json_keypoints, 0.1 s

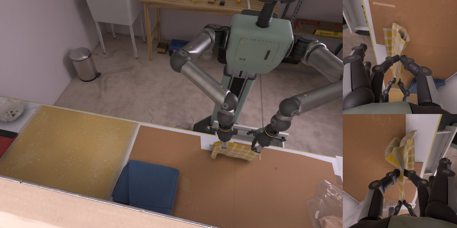R 561 -77 1009, -2 17 -99, -100 -2 2, 0, tips 0 -7 146, 23 89 140, 0 9 148, -23 78 145. L 558 66 1026, -1 -17 -99, 100 4 -1, 0, tips 0 9 146, 23 -77 145, 0 -6 148, -23 -78 145. Base. Camera 1161 -226 1979, -59 -13 -79, -22 97 1
{"right": {"points": [564.2, -97.2, 1127.0, 571.3, -76.5, 1008.6, 551.3, -77.0, 1009.0], "thumb": [0.0, -7.3, 145.7], "index": [23.0, 88.6, 140.3], "middle": [0.0, 9.4, 148.1], "ring": [-23.0, 78.2, 145.2]}, "left": {"points": [559.1, 86.2, 1144.2, 568.1, 66.5, 1025.7, 548.1, 65.8, 1026.0], "thumb": [0.0, 9.2, 146.1], "index": [23.0, -77.5, 145.1], "middle": [0.0, -6.2, 148.4], "ring": [-23.0, -77.9, 145.3]}, "base": [0.0, 0.0, 0.000]}

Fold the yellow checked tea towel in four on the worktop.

{"right": {"points": [550.3, -97.4, 1143.0, 556.7, -75.7, 1024.7, 536.5, -76.0, 1025.3], "thumb": [0.0, 19.1, 130.1], "index": [23.0, 89.1, 139.9], "middle": [0.0, -29.5, 122.3]}, "left": {"points": [546.7, 87.8, 1161.2, 554.4, 67.0, 1042.8, 534.4, 66.5, 1043.3], "thumb": [0.0, -17.6, 129.8], "index": [23.0, -77.7, 144.6], "middle": [0.0, 33.4, 120.7], "ring": [-23.0, -77.5, 145.5]}, "base": [0.1, 0.0, 0.000]}
